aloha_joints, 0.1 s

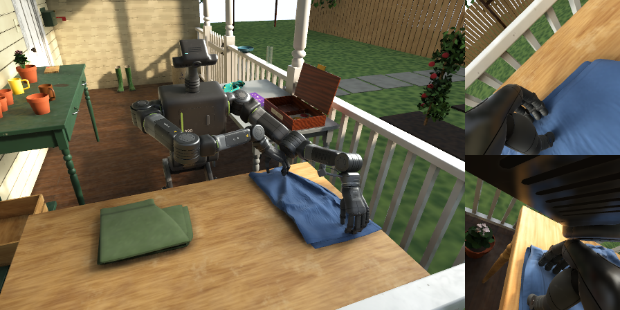R joints 92 -19 -94 87 58 -58 45, 310 308 18, 0 2 -100, 35 94 2, 50, tips 15 14 125, 21 79 126, 4 79 126, -13 79 121, -28 81 110. L joints 71 29 -19 46 45 -71 -19, 712 384 19, 0 -4 -100, -98 20 -1, 29, tips 15 -26 125, 21 -69 126, 4 -70 126, -12 -70 122, -27 -71 109. Torso joints 191. Base. Camera 1336 -246 756, -82 28 -50, 32 95 0
[1.244, 0.501, -0.325, 0.804, 0.783, -1.240, -0.333, 0.30, 0.015, -0.026, 0.125, 0.021, -0.069, 0.126, 0.004, -0.070, 0.126, -0.012, -0.070, 0.122, -0.027, -0.071, 0.109, 1.605, -0.340, -1.645, 1.514, 1.015, -1.016, 0.781, 0.52, 0.015, 0.014, 0.125, 0.021, 0.079, 0.126, 0.004, 0.079, 0.126, -0.013, 0.079, 0.121, -0.028, 0.081, 0.110, 0.191, 0.000, 0.000, 0.000]

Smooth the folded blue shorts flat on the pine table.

[1.251, 0.504, -0.326, 0.813, 0.782, -1.254, -0.328, 0.29, 0.015, -0.027, 0.124, 0.021, -0.069, 0.125, 0.004, -0.069, 0.125, -0.013, -0.070, 0.122, -0.028, -0.071, 0.109, 1.597, -0.338, -1.625, 1.520, 1.026, -1.046, 0.762, 0.52, 0.016, 0.015, 0.125, 0.022, 0.080, 0.125, 0.004, 0.080, 0.126, -0.013, 0.080, 0.121, -0.028, 0.082, 0.110, 0.192, 0.000, 0.000, 0.000]
